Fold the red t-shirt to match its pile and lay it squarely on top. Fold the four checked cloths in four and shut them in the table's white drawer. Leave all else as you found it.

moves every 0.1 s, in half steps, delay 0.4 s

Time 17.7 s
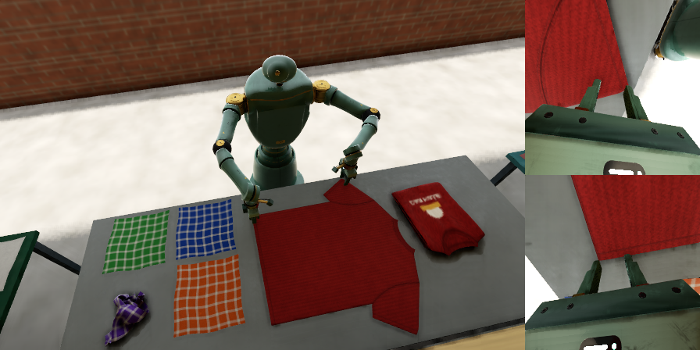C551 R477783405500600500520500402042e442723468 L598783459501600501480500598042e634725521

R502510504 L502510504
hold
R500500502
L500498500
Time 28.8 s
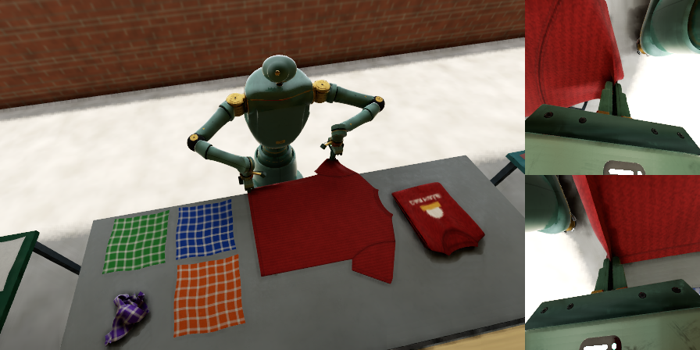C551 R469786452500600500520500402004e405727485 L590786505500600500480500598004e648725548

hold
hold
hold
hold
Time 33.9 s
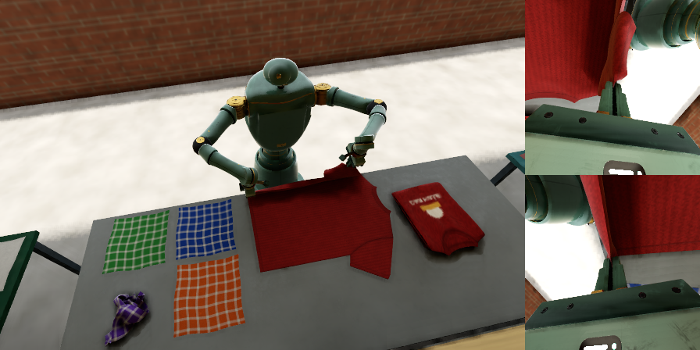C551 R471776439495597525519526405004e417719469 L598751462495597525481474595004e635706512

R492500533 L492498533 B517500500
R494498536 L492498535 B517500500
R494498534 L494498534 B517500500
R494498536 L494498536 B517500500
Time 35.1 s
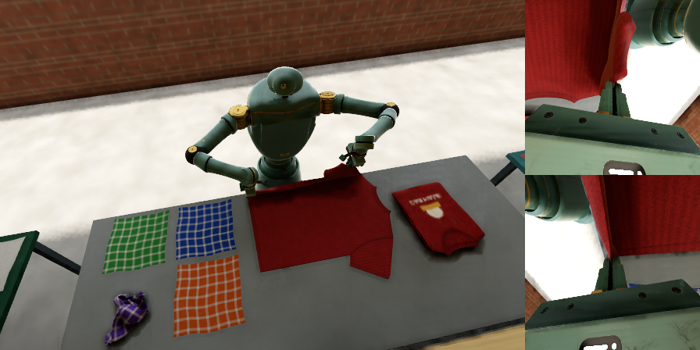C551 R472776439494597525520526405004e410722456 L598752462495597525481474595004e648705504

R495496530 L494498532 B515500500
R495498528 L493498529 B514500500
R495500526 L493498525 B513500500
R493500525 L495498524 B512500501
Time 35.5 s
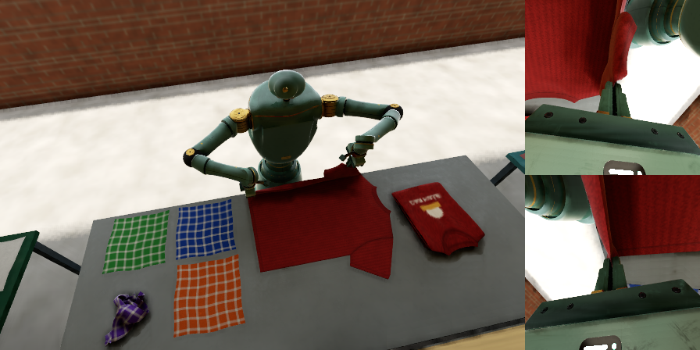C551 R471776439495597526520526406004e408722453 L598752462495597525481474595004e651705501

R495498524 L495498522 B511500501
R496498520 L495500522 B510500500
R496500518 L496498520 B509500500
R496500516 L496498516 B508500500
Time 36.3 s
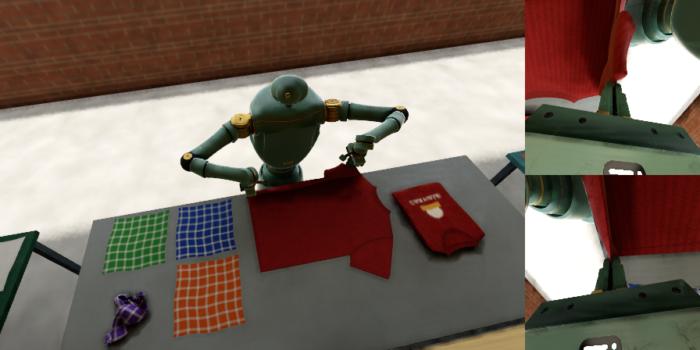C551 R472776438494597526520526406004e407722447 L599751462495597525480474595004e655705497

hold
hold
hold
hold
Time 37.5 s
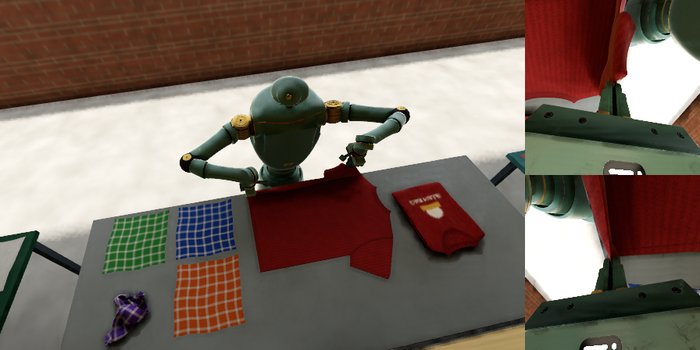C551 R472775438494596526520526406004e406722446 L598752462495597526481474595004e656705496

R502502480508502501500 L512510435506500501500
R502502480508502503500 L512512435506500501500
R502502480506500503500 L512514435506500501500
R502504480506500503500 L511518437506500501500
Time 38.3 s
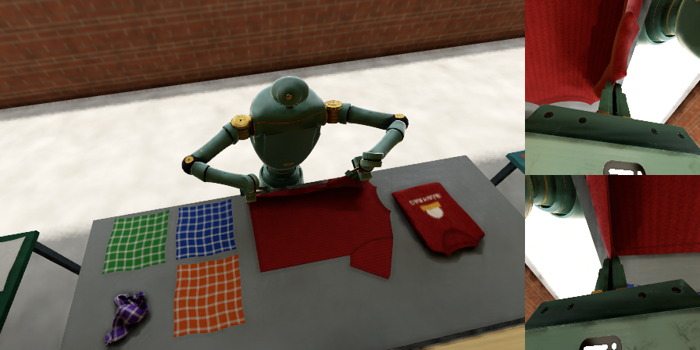C551 R472776432493594532519533408004e410723442 L602755441493594533481466592004e648706480

R502512484508500501500 L510542449506500501500
R502512486508500501500 L509546453506502501500
R503514488508500503500 L509552461506500501500
R503514490508500503500 L508556467508500501500
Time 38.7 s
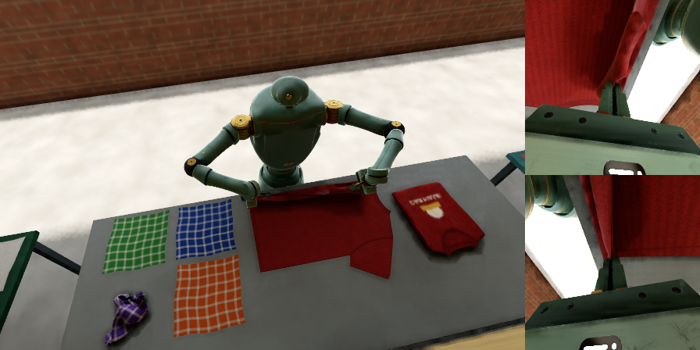C551 R473778428492592538518539410004e414723439 L604761429492592538482461590004e641710471

R501516492508500501500 L505560474508500501500
R499518494508500501500 L504562480508500501500
R500516496508500501500 L503552488506500501500
R502510498506500503500 L501538494504502500500
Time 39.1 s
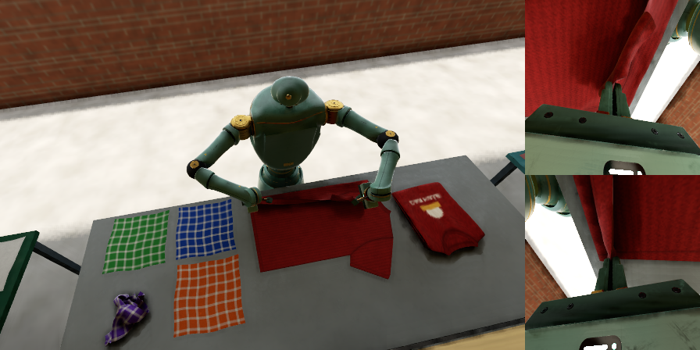C551 R474781425491589544518545412004e417724437 L606773418491589544482455587004e633717463

R500504502 L500520498
L500506500500500500500
hold
L500498502
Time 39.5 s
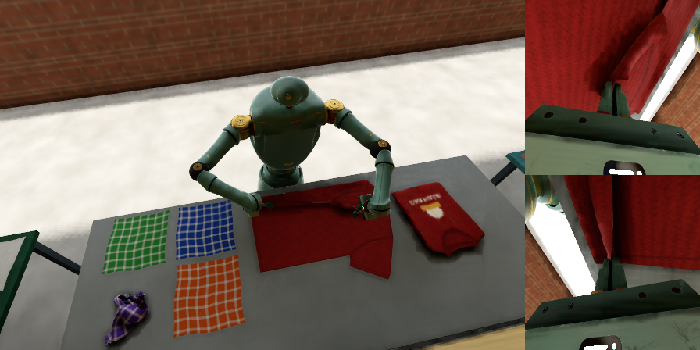C551 R474784423491587548517549415004e419726435 L607783415490587549483450585004e627724459

hold
hold
hold
R500496498494500497513 L500496498494500499513
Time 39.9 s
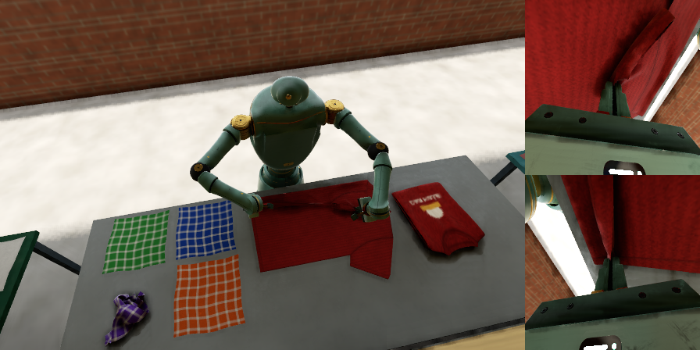C551 R474785423490587549517550415004e419726435 L607785415490587549483450585004e627725459

R503494492488500497527 L501494494488500497527
R504494486480500496500 L504494486478500495500
R505496476473500493506 L505496478472500495507
R508498469471500493500 L508498469470500495500
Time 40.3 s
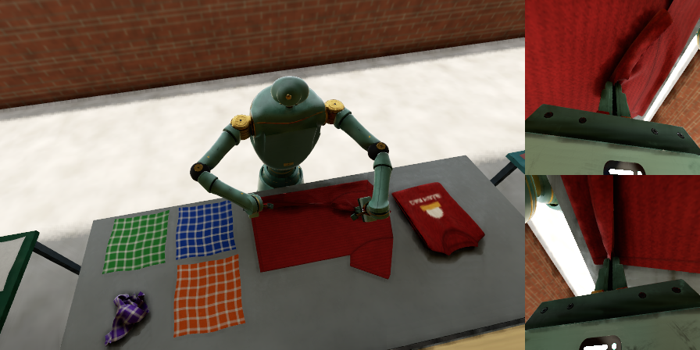C551 R474784423491587548517548414010e419726435 L607785415490587548483451586016e627725459

R508500463472500495505 L506498464470500495504
R509502461474500495500 L508498463472500495500
R508500463474500495500 L508496465474500495500
R508494463478498495500 L506492468478500495500
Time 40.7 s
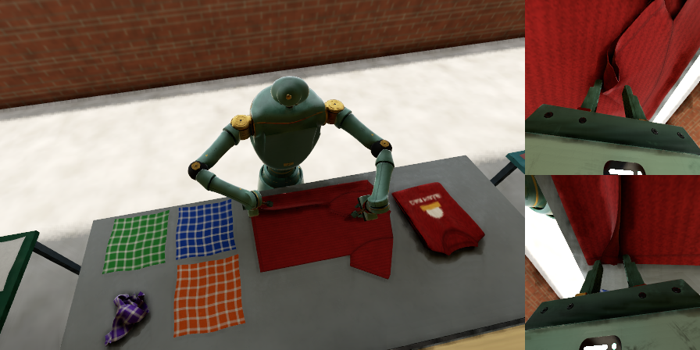C551 R475784419494595532519532407037e416725437 L608784411494595532481468593038e632725463

R508488465482500496500 L505488474482500496500
R508482467486500496500 L505484476486500496500
R505480470486500496500 L505482478488500497500
R505478470488500497500 L502480480488500499500
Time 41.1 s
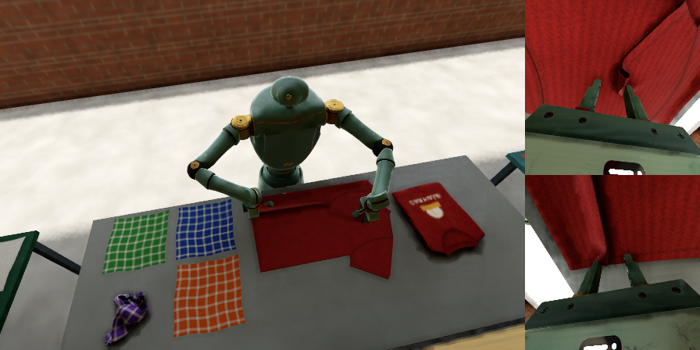C551 R476784410497599515520515403042e416725438 L609783403497599514480485597042e634726464

R505478472488500497500 L504480482488500499500
R506482479490500499500 L504482486490500499500
R504486484494500499500 L501488492494500499500
R501492492 L500492496
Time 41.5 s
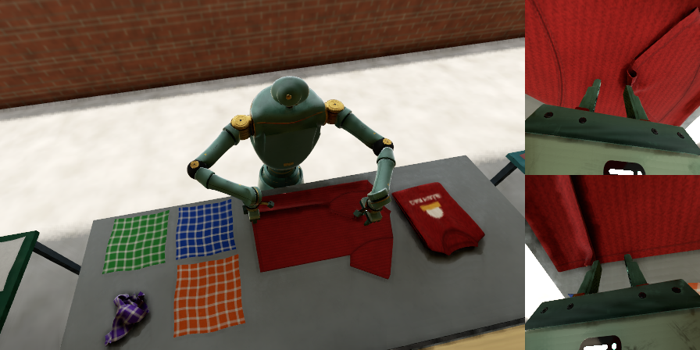C551 R478779403500600505520505402042e416724437 L610779398499600504480496598042e634724464

R500496498498500500500
hold
hold
hold
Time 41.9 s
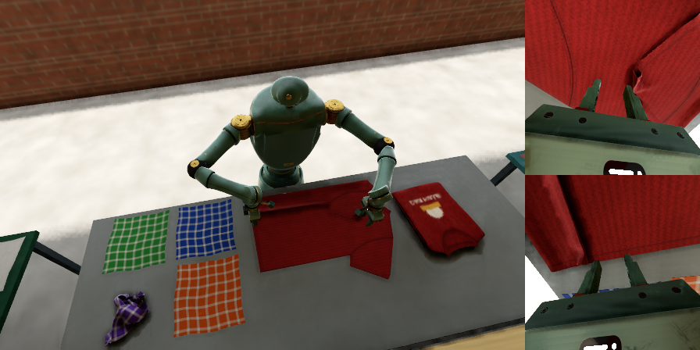C551 R478777400500600501520501402042e417722437 L611777396500600501480499598042e635724465

B502501497
B505502492
B508502486
B511503480
B514504475
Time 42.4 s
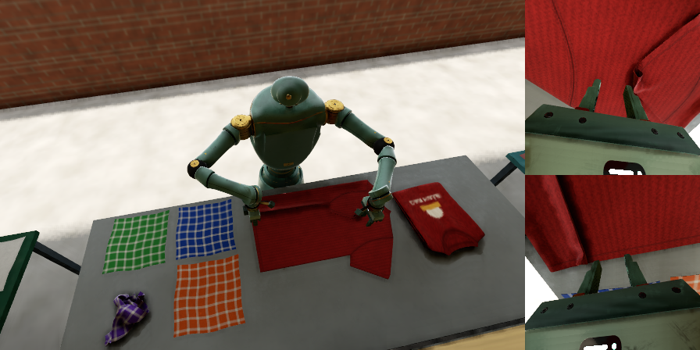C551 R479777400500600500520500402042e417722437 L611777396500600501480499598042e635724464

B517505471
B519506467
L500500500 B521506465
B521506464
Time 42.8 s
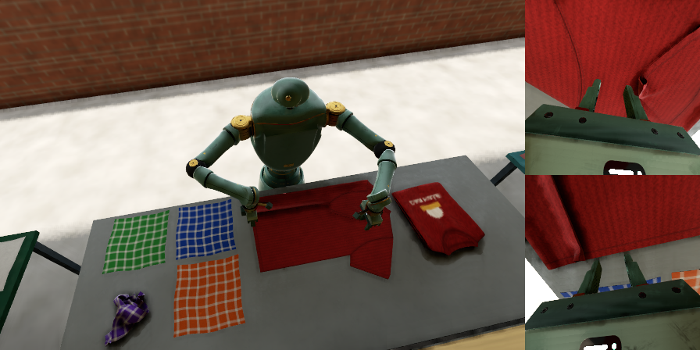C551 R473777398500600500514500401042e414722438 L605777387500600501486499599042e633724454

B521506463
B521506464
L500498502498500500500 B520506466
B518506469
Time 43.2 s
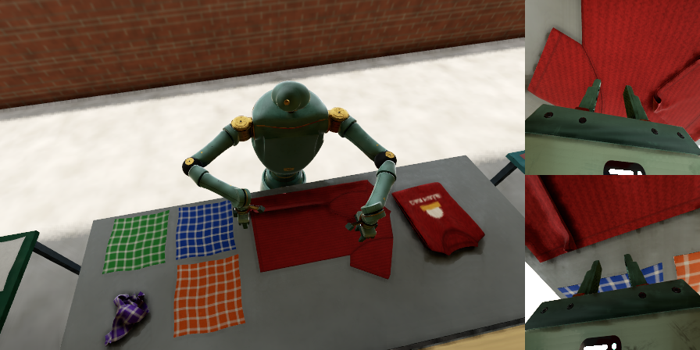C551 R464777395500600500504500400042e408722441 L594777371500600501495499600042e628724435

B516505473
B513504478
B510503483
B507502489
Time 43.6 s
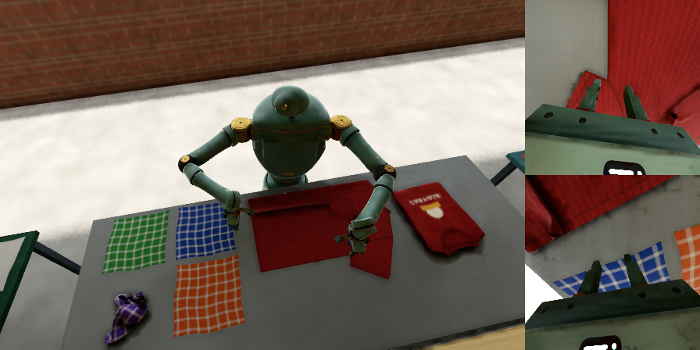C551 R454777394500600500494500400042e404722445 L581777357500600500505500600042e622724418

B503501495
hold
hold
hold
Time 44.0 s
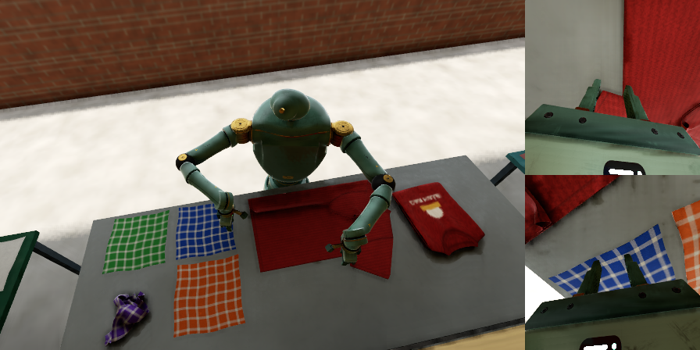C551 R449777393500600500489500401042e401722447 L574777350500600500510500599042e618724408

hold
R511500489500498500500 L514500498500498500500
R525500475500494500500 L529500495500494500500
R541502456500490500500 L547502491500490500500
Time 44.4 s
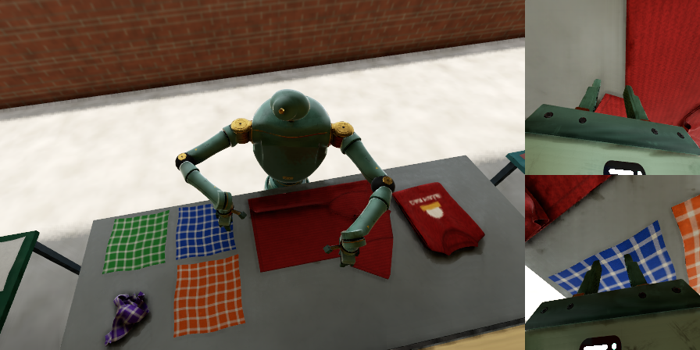C551 R449777393500600500489500401042e401722447 L573777350500600500511500599042e617724408

R551504445500490500500 L558504489500488500500
R555504440498488500500 L564504487500488500500
R555504438498488502500 L566504487500488500500
R555504438498486502500 L566504487500488500500
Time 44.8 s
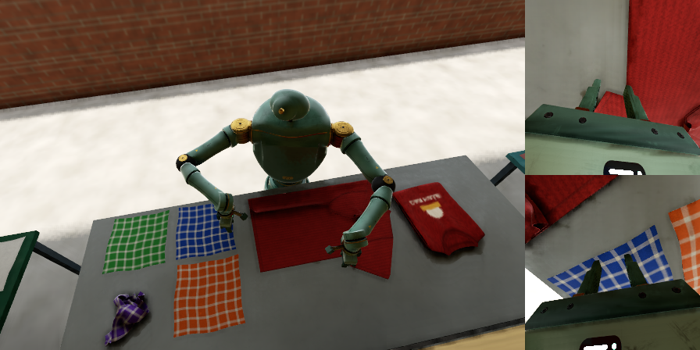C551 R453778388500600501493501400042e405723442 L579777348500600500507500600042e620724409

R555502438498486500500 L566504487500488500500
R555502438498488500500 L564504487500488498500
R555504438498488500500 L564504487498488498500
R557504438498488500500 L566504487498488500500
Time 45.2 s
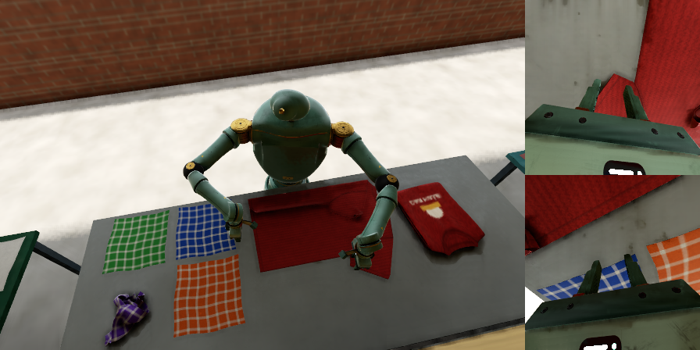C551 R463779377500600501500501400042e418723430 L590778346500600500499500600042e624724411

R557502438498488500500 L566504487500488500500
R555502438498486500500 L564502487500488500500
R553502438498486500500 L562502487500488498500
R544502449498490502500 L553502490500490498500
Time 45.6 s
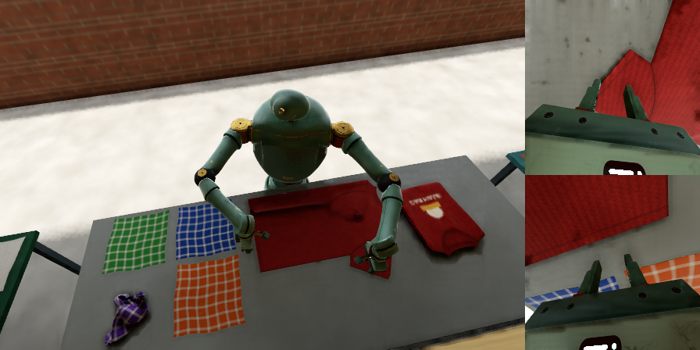C551 R476780362500600501510501401042e434722420 L606780342500600500489500599042e626725413

R532500463498494502500 L537502492498492500500
R516500482498496500500 L519500496
hold
L500498502500500498500
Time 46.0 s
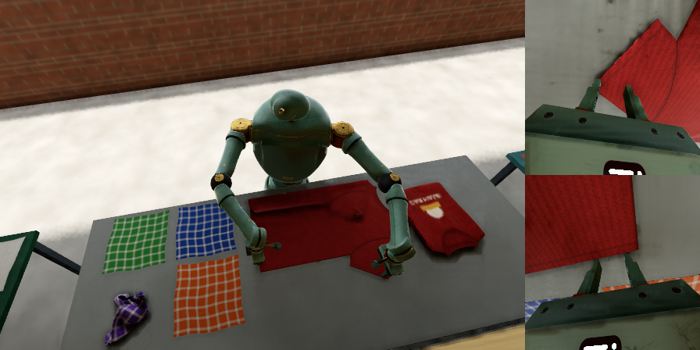C551 R486781351500600501519501402042e454722414 L617781340500600501482499598042e625725412

hold
hold
hold
hold
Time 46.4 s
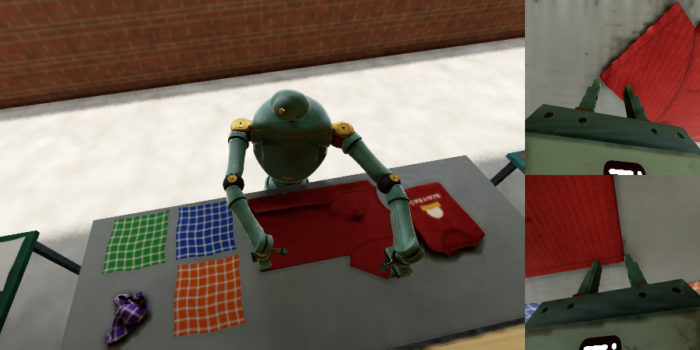C551 R489781348500600500521500402042e460722413 L621781339499600500479500598042e625725412

L500498500
L498498500
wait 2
L500498500
hold
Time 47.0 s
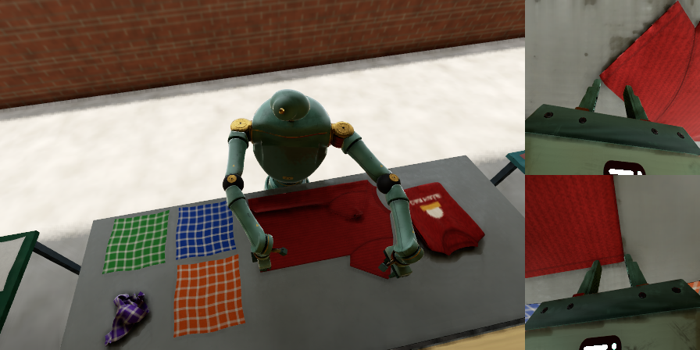C551 R489781348500600500521500402042e460722413 L621781339500600500479500598042e624725412

R498502502 L500502502
R496508504 L498508504
R494518503 L497518506
R491526505 L495526506
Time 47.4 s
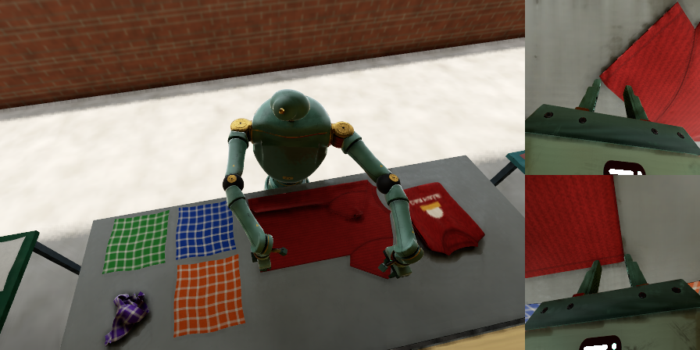C551 R489781348500600500521500402042e460722413 L621781339500600500479500598042e624725411

R491526505 L495528506
R492520503 L495522506
R496514504 L498512504
L498504502
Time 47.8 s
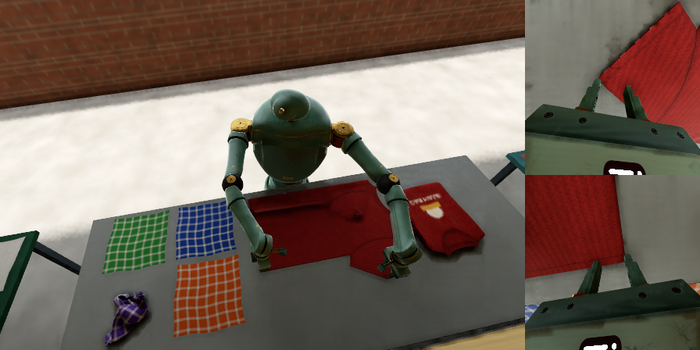C551 R488784348500600500521500402042e458724414 L620784339500600500479500598042e625727412

hold
hold
hold
R500500500 L500500502
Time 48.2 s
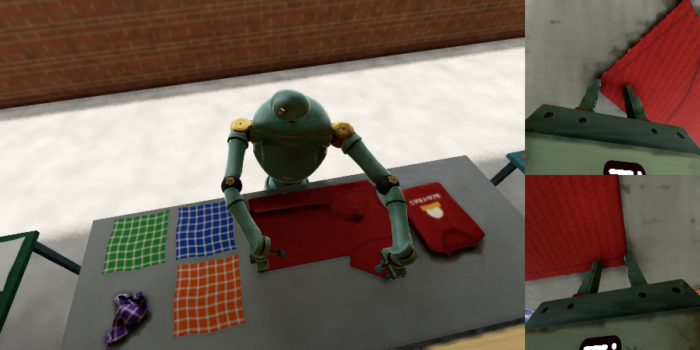C551 R487788349500600500521500402042e457726414 L619788340500600500479500598042e625728412

R500502500 L500502502
R500504502 L502504502
R500506502 L500506500
L500506500
L500506500
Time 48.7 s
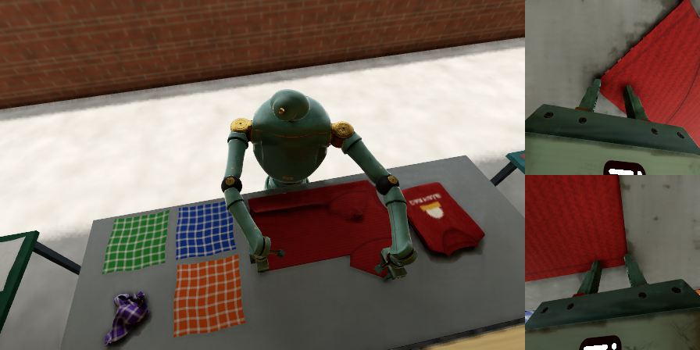C551 R487788349500600500521500402042e457726414 L619788340500600500479500598042e625728413

R500506502500500500494 L500506502500500500494
R500506504 L500506504
R500506504500500500496 L499506506500500500490
R499506506 L499506506
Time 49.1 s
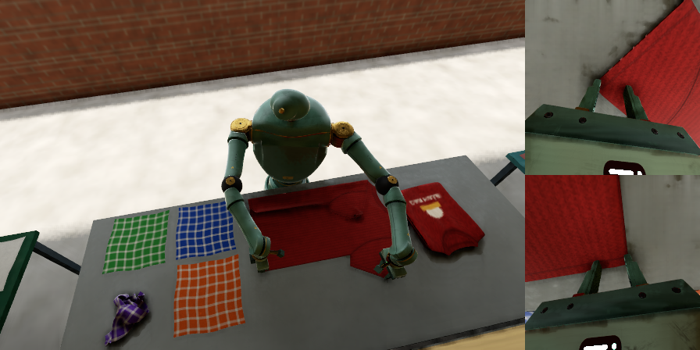C551 R487788349500600500521500402042e458726414 L619789340500600500479500598042e624729412

R499506506500500500495 L499506506502500500495
R497506506 L499506506
R498506504500500500495 L499506506500500500495
R499506506 L499506508
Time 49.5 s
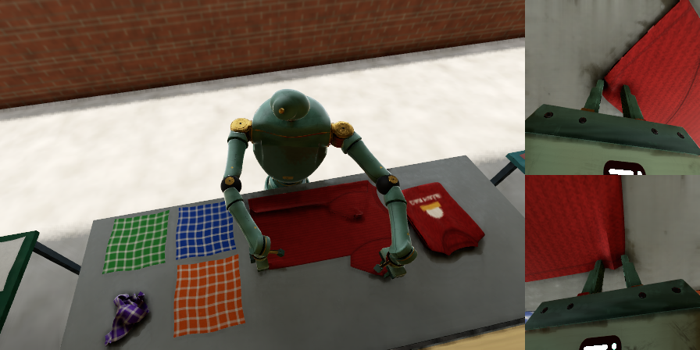C551 R487788349500600500521500402032e456726414 L619789341500600499479501598032e626729413

R499506506500500500496 L499506508500500500495
R497506506 L499504506
R497506506500500500495 L499506506502500500496
R497506506 L499506506
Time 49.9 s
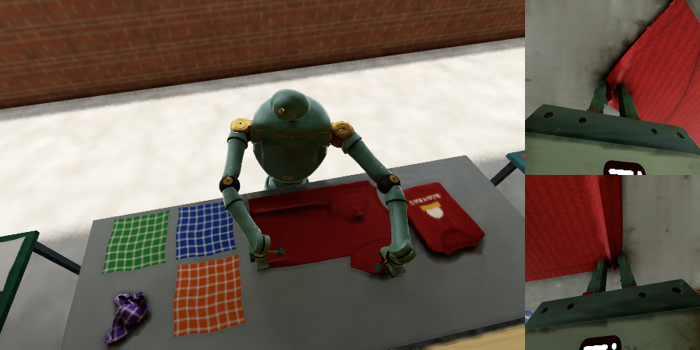C551 R486788351500600500521500402018e455726414 L619789342500600499479501598017e627729414

R497506506500500500496 L499506506502500500496
R499506506 L499506506
R499506506500500500497 L499506506500500498497
R499506508 L499506508
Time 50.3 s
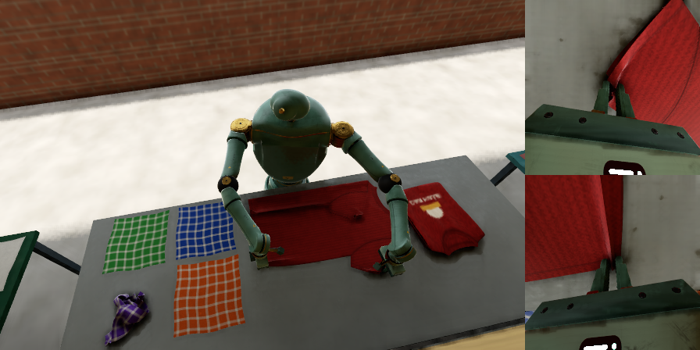C551 R486788351500600500521500402008e453726415 L619789343499600500479500598009e628729415

R497506508 L499506508
R497506506 L499506508
R497506506
R498506504500500500490
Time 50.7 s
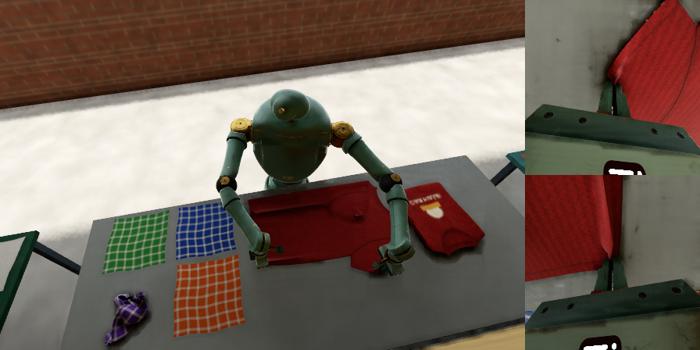C551 R486788352500600500521500402005e451726415 L618789344500600499479501598004e630729416

hold
hold
hold
hold
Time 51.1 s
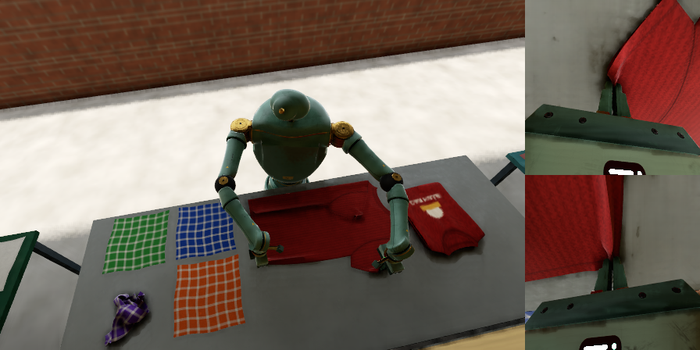C551 R486788353500600499521499402004e450726415 L618789344500600499479501598004e631729416

R500502502 L500492504500500500500
R500498504498502500500 L499476506498500500500
R497492506496502500500 L499454510496500500500
R497484508494502497500 L496438518494500499500
R499480510494500497500 L495434524494500499500
R499480512494500499500 L495438528494500499500
R498482514494500499500 L492442533496500500500
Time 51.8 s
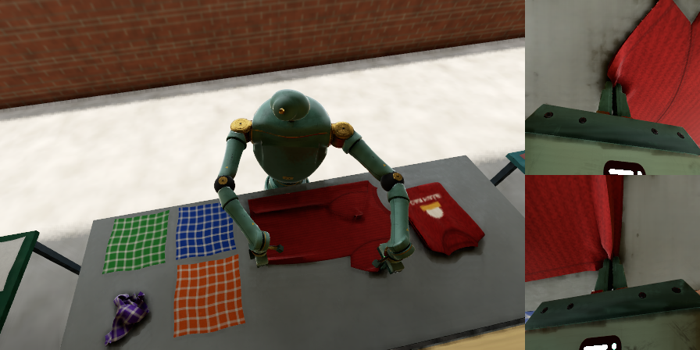C551 R486788354500600498520498402004e448726416 L618784345500600498479502598004e633727418

R496484514494500497500 L491444539496500500500
R496484516494500497500 L491448543496500500500
R496484516494500497500 L491452547494500499500
R496486516494500499500 L488456551494500499500
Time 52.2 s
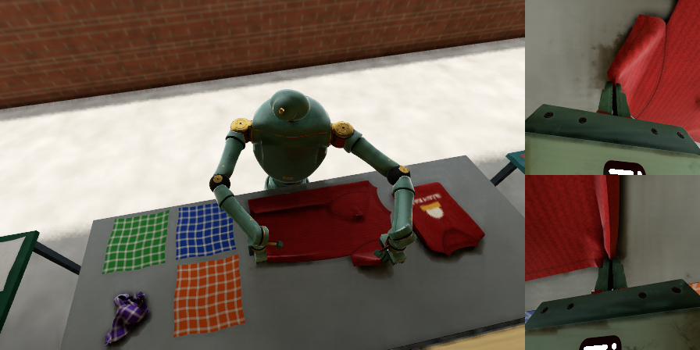C551 R485784355501600494520494402004e442724417 L617773350501600494479506598004e640722423

R498488518494500499500 L488456553496500500500
R498488520494500497500 L488460555496500500500
R496488520494500497500 L487466557496500500500
R496490520 L487470561496500500500
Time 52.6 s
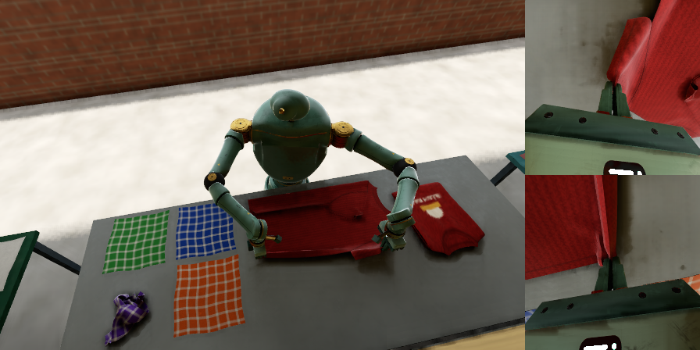C551 R485781358502599490520489403004e436723419 L616762359502599489479511597004e647718431

R495492522496500500500 L487476563496500500500
R497492522494500499500 L487480563496500500500
R495494522494500497500 L486484565496500500500
R495494522494500497500 L486486565496500500500
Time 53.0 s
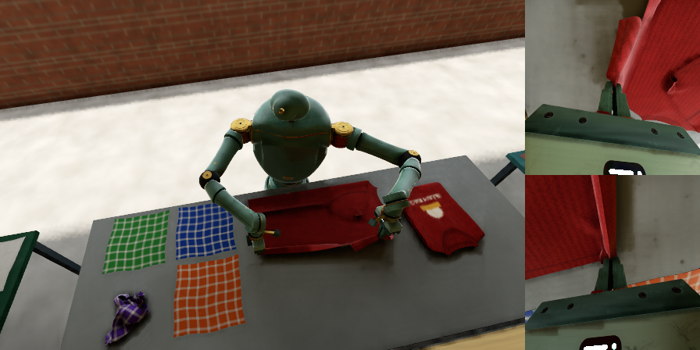C551 R484779362503599485520485403004e431723421 L613754370503599485479515597004e653715439

R495494524494500497500 L486490567496500500500
R497496524494502499500 L486492567496500500500
R497498522496500500500 L486494565496500500500
R496498518496500500500 L488496553
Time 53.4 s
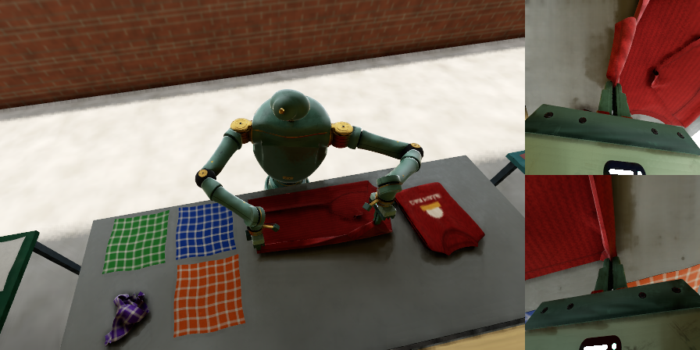C551 R483777366504598482520481404004e426723424 L611751383504598481479519596004e657714447

R496498514 L491496539498500500500
L495498522
hold
L500500502502500500500
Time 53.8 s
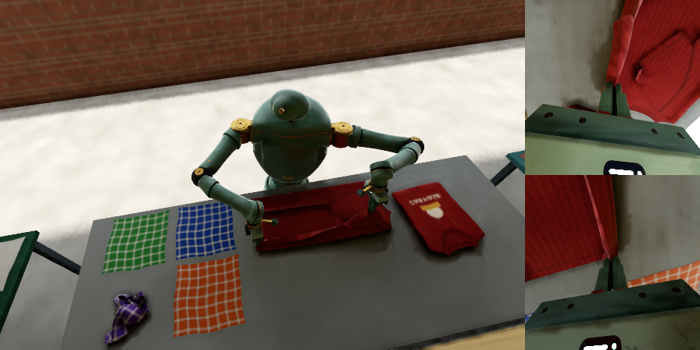C551 R483777371504597478520478405004e422723426 L608749397504597477480523595004e660713455

hold
hold
hold
R502498500
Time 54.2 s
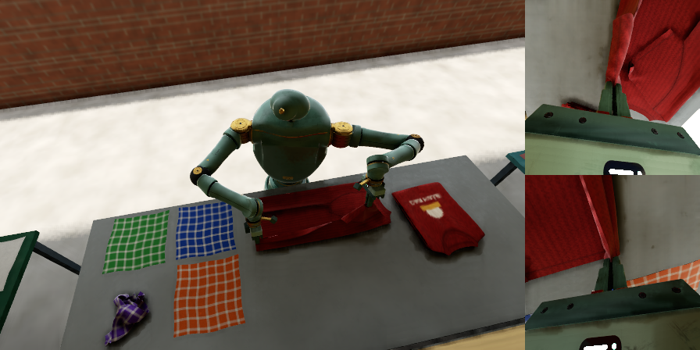C551 R482777372505597477520477405004e422723427 L607749400505597477480524595004e661713457

R504498498 L502500498 B500499500
R504498498 L506500497 B499497500
R506500499 L508498497 B498496500
R508500497 L508498499 B498495500
